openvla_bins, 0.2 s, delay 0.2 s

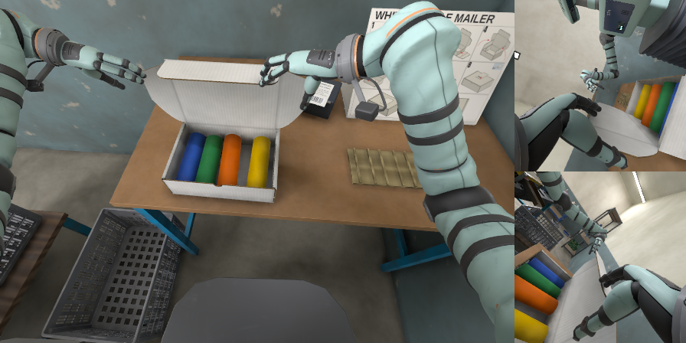R 53 -150 416, -31 24 92, -87 -47 -16, 79, tips 13 -5 105, 18 86 105, 4 86 105. L -283 -198 481, 57 22 79, -81 -5 59, 77, tips 13 5 105, 18 -84 105, 4 -84 106. Base. Head 2 50. Camera 1337, 0 -53 -85

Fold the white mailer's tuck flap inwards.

137 127 132 133 120 122 241 128 128 128 128 127 128 128 127 128 131 127 130 130 129 129 244 128 128 128 128 128 128 128 128 128 128 128 128 128 128
